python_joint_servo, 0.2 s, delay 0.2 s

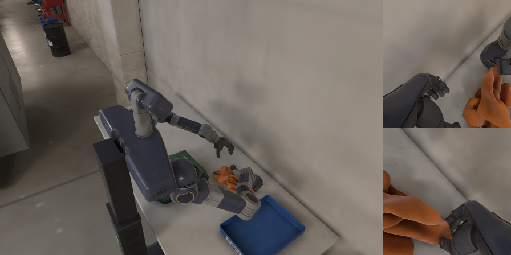R joints 21 59 -97 57 39 -38 46, 618 -71 25, 0 0 -100, 97 25 0, 11, tips 15 33 125, 21 59 126, 4 59 126, -13 59 122, -28 64 110. L joints 42 72 -98 97 38 -58 56, 551 116 178, 7 -1 -100, -97 21 -7, 61, tips 15 -9 124, 21 -85 125, 5 -85 125, -12 -86 122, -28 -88 109. Torso joints 668. Base. Camera -221 -783 1231, 42 69 -59, 85 -52 -1
right.servo_j([0.358, 1.037, -1.701, 0.996, 0.679, -0.666, 0.803])
right.gripper.move(0.011)
right.move_thumb(0.015, 0.033, 0.125)
right.move_index(0.021, 0.059, 0.126)
right.move_middle(0.004, 0.059, 0.126)
right.move_ring(-0.013, 0.059, 0.122)
right.move_little(-0.028, 0.064, 0.110)
left.servo_j([0.739, 1.261, -1.708, 1.693, 0.669, -1.006, 0.971])
left.gripper.move(0.061)
left.move_thumb(0.015, -0.009, 0.124)
left.move_index(0.021, -0.085, 0.125)
left.move_middle(0.005, -0.085, 0.125)
left.move_ring(-0.012, -0.086, 0.122)
left.move_little(-0.028, -0.088, 0.109)
torso.move(0.668)
base.move(0.000, 0.000, 0.000)

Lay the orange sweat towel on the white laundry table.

right.servo_j([0.371, 1.032, -1.704, 1.015, 0.664, -0.673, 0.813])
right.gripper.move(0.000)
right.move_thumb(0.015, 0.041, 0.125)
right.move_index(0.021, 0.049, 0.125)
right.move_middle(0.004, 0.050, 0.126)
right.move_ring(-0.013, 0.050, 0.122)
right.move_little(-0.028, 0.054, 0.110)
left.gripper.move(0.062)
left.move_thumb(0.015, -0.008, 0.124)
left.move_index(0.021, -0.086, 0.125)
left.move_middle(0.004, -0.085, 0.125)
